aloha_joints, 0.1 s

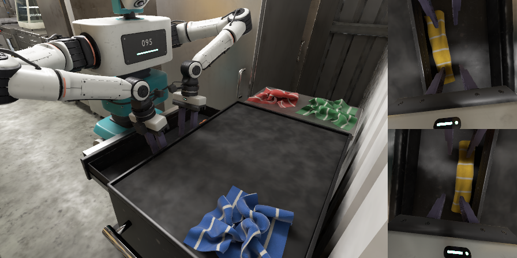R joints 101 50 -118 137 -103 59 -2, 313 -132 906, 6 21 -98, 100 0 6, 44. L joints 105 20 -118 126 -100 53 17, 314 13 905, 6 -20 -98, -100 0 -6, 44. Torso joints 402. Base. Camera 780 -538 1382, -52 67 -53, 79 61 0
[1.831, 0.347, -2.065, 2.203, -1.739, 0.924, 0.298, 0.34, 1.766, 0.871, -2.066, 2.386, -1.794, 1.032, -0.040, 0.35, 0.402, 0.000, 0.000, 0.000]

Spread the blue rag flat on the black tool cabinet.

[1.908, 0.373, -2.009, 2.210, -1.579, 0.950, 0.220, 0.34, 1.866, 0.880, -2.026, 2.388, -1.620, 1.070, -0.096, 0.35, 0.401, 0.000, 0.000, 0.000]
